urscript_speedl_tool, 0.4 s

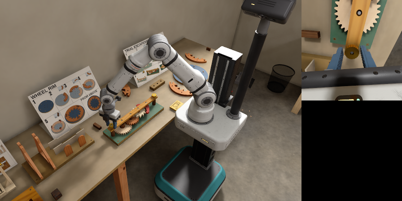R -227 1024 914, 0 100 0, 89 0 -45, 39. Base. Camera 1113, 0 67 74, 100 0 0

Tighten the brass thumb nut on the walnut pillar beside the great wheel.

speedl(in_tool([-0.001, 0.000, 0.001, 0.00, 0.00, -2.05]), a=5)
rq_move(164)
set_base([0.000, 0.000, 0.000])
